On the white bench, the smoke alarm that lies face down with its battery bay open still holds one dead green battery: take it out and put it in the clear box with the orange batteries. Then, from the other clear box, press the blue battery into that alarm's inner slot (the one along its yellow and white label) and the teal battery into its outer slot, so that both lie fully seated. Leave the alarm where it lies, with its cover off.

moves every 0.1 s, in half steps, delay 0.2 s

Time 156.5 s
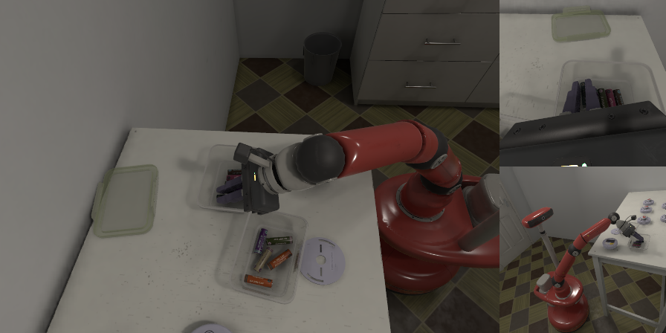C558 R474642320422562508496482598011e587650351

R496502501498500501509
R491502502
R488504501
R490502503
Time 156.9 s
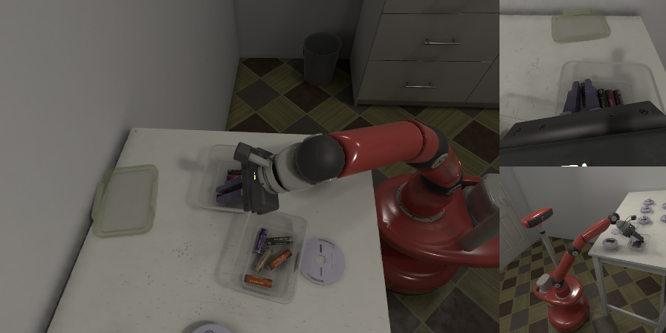C558 R474642320421561508496482598011e587650351

R494502502
R496502501500498500500
hold
R500502503500500500500
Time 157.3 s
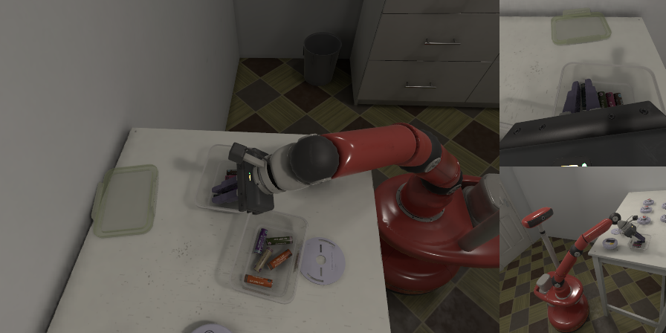C558 R472642320421561507496483598011e584652350

R501502502
hold
R501500502
R500494503496504501500
R500490503491508502506
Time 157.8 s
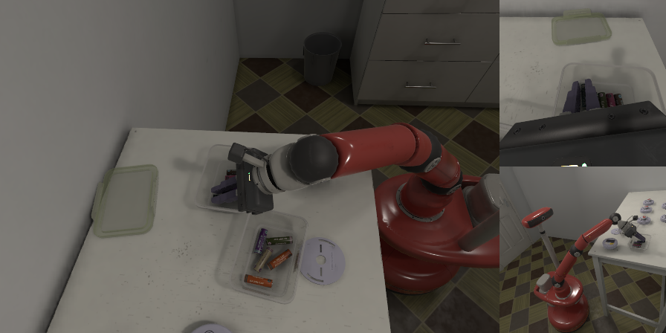C558 R472643320421561507495482598011e584652350

R500490503487508502500
R501492504486506501500
R501496504490504500500
R500502503496502498500
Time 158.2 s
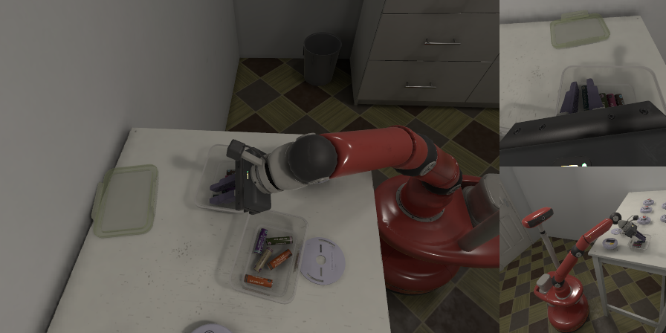C558 R471642320421561507500488599017e583654349

R501506502
R501510502499500496500
R505508504
R502510503
